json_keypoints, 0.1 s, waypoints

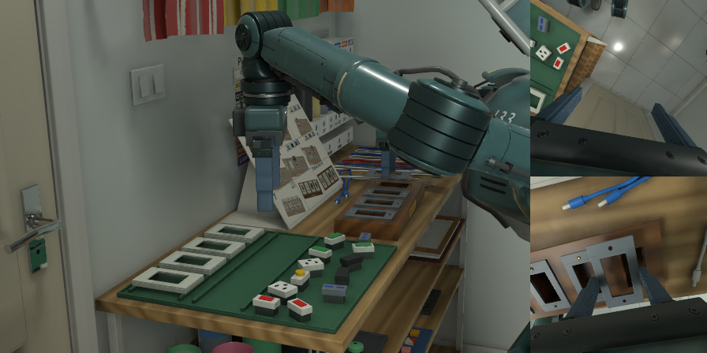R 230 -731 908, 0 0 -100, -28 -96 0, 63. L 462 207 1123, 0 0 -100, 0 100 0, 110. Base. Camera 373 1166 1396, 9 -96 -26, -100 -9 -3
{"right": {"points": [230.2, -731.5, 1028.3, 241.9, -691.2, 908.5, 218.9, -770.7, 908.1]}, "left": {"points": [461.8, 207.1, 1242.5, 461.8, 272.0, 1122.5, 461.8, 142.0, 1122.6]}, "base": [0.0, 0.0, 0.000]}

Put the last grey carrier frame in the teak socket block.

{"right": {"points": [213.4, -758.0, 1010.7, 222.6, -722.9, 890.6, 202.9, -793.5, 890.8]}, "left": {"points": [461.9, 206.7, 1241.7, 461.9, 271.7, 1121.7, 462.0, 141.7, 1121.7]}, "base": [-0.4, 0.2, 0.000]}
